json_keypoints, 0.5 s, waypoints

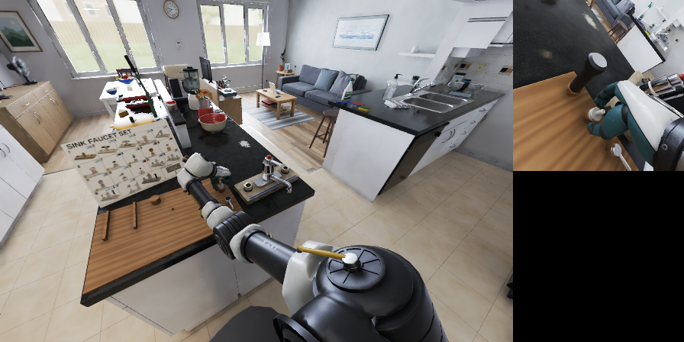R 623 -339 48, 0 0 -100, 26 -97 0, 42, tips 15 19 125, 24 75 126, 6 76 125, -10 40 66, -22 39 60. Base. Head -42 38. Camera 60 -61 624, 58 -52 -63, -67 -74 0
{"arm": {"points": [623.7, -339.5, 168.5, 615.5, -309.3, 48.6, 631.5, -369.1, 48.4], "thumb": [14.9, 18.6, 124.6], "index": [23.6, 75.1, 125.6], "middle": [5.8, 75.7, 125.0], "ring": [-10.0, 40.2, 66.4], "little": [-21.5, 38.9, 59.8]}, "base": [0.0, 0.0, 0.000], "head": [-0.733, 0.671]}

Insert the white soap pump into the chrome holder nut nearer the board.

{"arm": {"points": [623.6, -339.6, 168.6, 617.9, -318.5, 48.7, 628.9, -360.0, 48.5], "thumb": [15.0, 26.8, 124.1], "index": [23.6, 63.3, 125.6], "middle": [5.8, 67.5, 125.5], "ring": [-9.9, 40.2, 66.0], "little": [-21.6, 38.8, 59.3]}}
